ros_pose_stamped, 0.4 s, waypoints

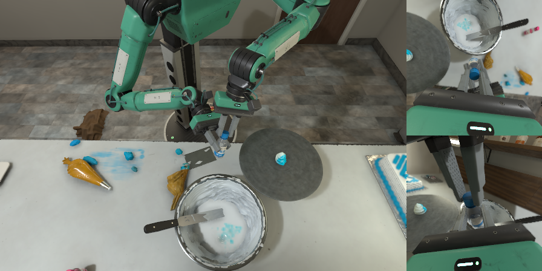R 531 -353 251, 95 -26 -15, -19 -91 38, 32. L 520 -331 299, 10 -40 -91, -64 -73 25, 23. Camera 759 -627 843, -42 36 -83, 68 73 -3
right_pose: {position: {x: 0.5312, y: -0.3535, z: 0.2514}, orientation: {x: 0.757, y: 0.049, z: 0.616, w: 0.212}}
right_gripper: {position: 0.0322}
left_pose: {position: {x: 0.5203, y: -0.3309, z: 0.2988}, orientation: {x: 0.922, y: -0.325, z: 0.118, w: 0.176}}
left_gripper: {position: 0.0228}

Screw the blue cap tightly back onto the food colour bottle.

right_pose: {position: {x: 0.5307, y: -0.3535, z: 0.2512}, orientation: {x: 0.757, y: 0.053, z: 0.617, w: 0.207}}
right_gripper: {position: 0.0269}
left_pose: {position: {x: 0.5200, y: -0.3308, z: 0.2975}, orientation: {x: 0.918, y: -0.334, z: 0.119, w: 0.179}}
left_gripper: {position: 0.0498}
